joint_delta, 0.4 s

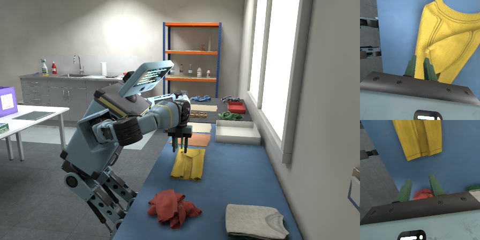R joints 146 51 -95 113 108 -96 -26, 460 -235 174, 0 0 -100, 100 -2 0, 45. L joints 133 32 -99 123 95 -82 -1, 407 101 59, 1 0 -100, 100 0 1, 20. Torso joints 321. Base. Camera 631 -1428 662, -14 95 -27, 99 15 2

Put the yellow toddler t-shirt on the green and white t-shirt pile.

R505499503498504496500500 L545498524494560477494501 T496 B500500500
